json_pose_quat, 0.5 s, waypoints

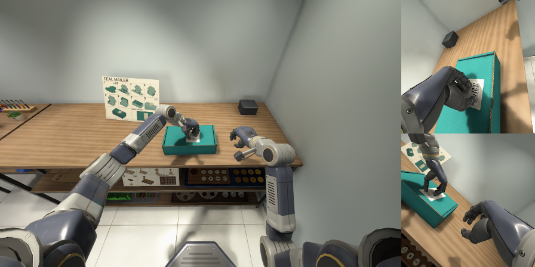R 530 -159 177, 40 12 -91, 87 26 42, 16, tips 15 31 124, 24 62 126, 7 62 126, -10 41 66, -21 39 60. L 640 47 98, 1 -1 -100, -60 80 -1, 24, tips 14 -27 124, 21 -66 125, 4 -66 125, -12 -67 122, -27 -69 109. Base. Head 0 45. Camera 115 -1 641, 71 0 -70, 0 -100 0
{"right": {"position": [0.530, -0.159, 0.177], "rotation": [0.129, 0.582, 0.784, 0.174], "gripper": 0.016, "thumb": [0.015, 0.031, 0.124], "index": [0.024, 0.062, 0.126], "middle": [0.007, 0.062, 0.126], "ring": [-0.010, 0.041, 0.066], "little": [-0.021, 0.039, 0.060]}, "left": {"position": [0.640, 0.047, 0.098], "rotation": [0.004, -0.317, 0.948, -0.005], "gripper": 0.024, "thumb": [0.014, -0.027, 0.124], "index": [0.021, -0.066, 0.125], "middle": [0.004, -0.066, 0.125], "ring": [-0.012, -0.067, 0.122], "little": [-0.027, -0.069, 0.109]}, "base": [0.000, 0.000, 0.000], "head": [0.000, 0.779]}

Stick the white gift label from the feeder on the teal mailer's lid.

{"right": {"position": [0.530, -0.157, 0.176], "rotation": [0.128, 0.583, 0.784, 0.173], "ring": [-0.010, 0.041, 0.065], "little": [-0.021, 0.039, 0.059]}, "left": {"position": [0.639, 0.047, 0.092], "rotation": [-0.002, -0.317, 0.948, -0.001], "thumb": [0.017, -0.027, 0.124], "index": [0.021, -0.067, 0.126], "ring": [-0.012, -0.068, 0.122], "little": [-0.028, -0.069, 0.109]}, "base": [0.000, -0.001, 0.000], "head": [0.002, 0.779]}
